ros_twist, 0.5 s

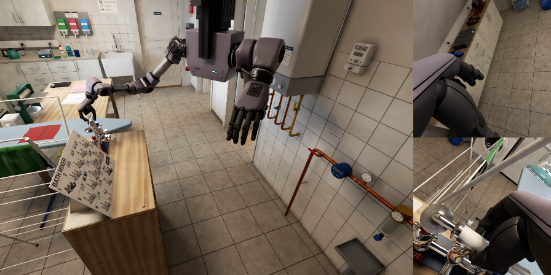R 524 -559 223, -8 13 -99, 77 -62 -14, 20, tips 15 28 124, 22 63 125, 5 63 125, -12 42 56, -27 39 52. L 592 425 530, 0 0 -100, -100 0 0, 96, tips 15 12 123, 26 -105 124, 5 -106 125, -16 -106 122, -40 -102 103. Base. Camera 1070 583 831, -72 -41 -57, -51 86 3

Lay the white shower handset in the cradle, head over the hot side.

right_twist: {linear: {x: 0.003, y: -0.001, z: -0.006}, angular: {x: 0.44, y: 0.53, z: 0.00}}
right_gripper: {position: 0.005}
right_thumb: {thumb_x: 0.000, thumb_y: 0.000, thumb_z: 0.000}
right_index: {index_x: 0.000, index_y: 0.000, index_z: 0.000}
right_middle: {middle_x: 0.000, middle_y: 0.000, middle_z: 0.000}
right_ring: {ring_x: 0.000, ring_y: 0.000, ring_z: 0.000}
right_little: {little_x: -0.001, little_y: 0.002, little_z: -0.003}
left_twist: {linear: {x: 0.000, y: 0.000, z: 0.000}, angular: {x: 0.00, y: 0.00, z: 0.00}}
left_gripper: {position: 0.096}
left_thumb: {thumb_x: 0.000, thumb_y: 0.000, thumb_z: 0.000}
left_index: {index_x: 0.000, index_y: 0.000, index_z: 0.000}
left_middle: {middle_x: 0.000, middle_y: 0.000, middle_z: 0.000}
left_ring: {ring_x: 0.000, ring_y: 0.000, ring_z: 0.000}
left_little: {little_x: 0.000, little_y: 0.000, little_z: 0.000}
cmd_vel: {linear: {x: 0.000, y: 0.000}, angular: {z: 0.000}}
